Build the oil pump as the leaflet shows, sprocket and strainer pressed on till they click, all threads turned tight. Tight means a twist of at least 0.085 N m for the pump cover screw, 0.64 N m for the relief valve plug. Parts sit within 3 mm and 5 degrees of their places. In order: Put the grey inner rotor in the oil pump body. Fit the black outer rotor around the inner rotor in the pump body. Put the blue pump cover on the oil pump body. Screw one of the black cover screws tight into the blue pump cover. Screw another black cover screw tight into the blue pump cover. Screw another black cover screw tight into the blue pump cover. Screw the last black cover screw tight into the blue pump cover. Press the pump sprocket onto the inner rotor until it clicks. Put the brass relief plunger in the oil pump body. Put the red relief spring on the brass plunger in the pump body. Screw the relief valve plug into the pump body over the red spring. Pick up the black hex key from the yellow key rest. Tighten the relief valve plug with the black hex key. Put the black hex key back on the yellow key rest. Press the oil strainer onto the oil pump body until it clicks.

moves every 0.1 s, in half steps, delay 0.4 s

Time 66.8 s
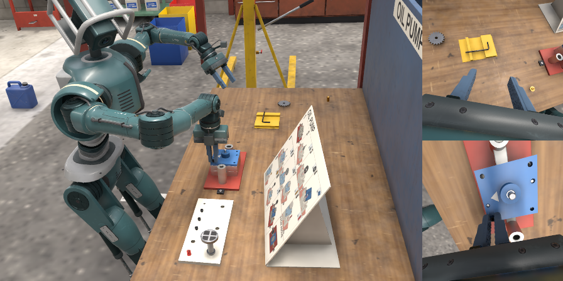C530 R483704565500600501596500471008e451634498 L502680668553577463443500418060e413641732

R499500498500618500500
R499500498500616500500
R500500500498616501500e502488506
R500500500498616501500
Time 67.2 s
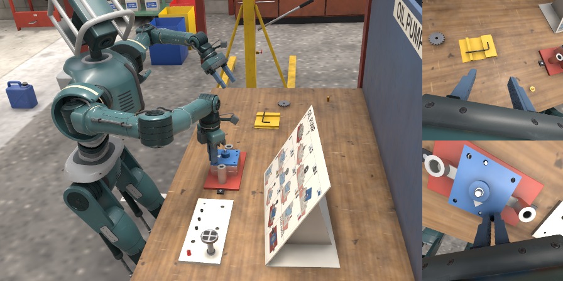C530 R483704565500600501538501408008e451634498 L502680668553577463443500418060e413642732

R500500500500616500500
R499500498500616500500
R500500500500618500500
R500500500500610500500e501488504
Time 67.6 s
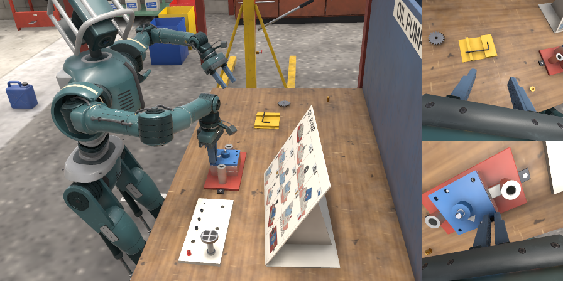C530 R483704565500600501452501412008e451632498 L502680668553577463443500418060e413641732

R500500500500566500500
R500500500500522500500
R500500500500504500500
hold
